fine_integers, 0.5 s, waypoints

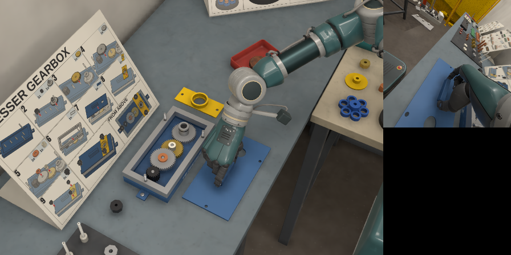R 423 -118 23, 0 0 -100, 0 100 0, 39, tips 15 9 125, 15 83 125, 7 43 67, -9 40 60, -21 40 54. Base. Camera 171 486 1043, 30 -53 -79, -87 -50 0
42329,-11797,2265,64,31390,68,3932,1486,872,12450,1461,8263,12527,654,4345,6707,-936,3994,5967,-2110,3986,5403,0,0,0

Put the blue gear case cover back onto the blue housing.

42507,-11763,7060,66,31388,68,2486,1595,3229,12150,1696,5793,12136,655,4446,6330,-1020,4133,5698,-2121,4122,5104,3,-1,4
